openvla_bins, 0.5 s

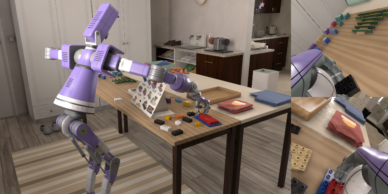R 388 105 1825, 3 95 30, 93 -13 34, 33, tips 14 21 125, 24 69 125, 7 69 125, -10 44 56. L -497 -193 2434, 3 95 30, 4 30 -95, 26, tips 15 -27 124, 24 -67 125, 6 -67 125, -10 -43 56. Base. Camera 1498, -3 -95 -30

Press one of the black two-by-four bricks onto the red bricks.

96 98 120 125 49 102 117 128 126 128 128 132 128 128 132 128 128 127 135 128 128 128 128 128 128 29 128 128 128 128 128 128 128 128 128 128 128 128 128 128 128
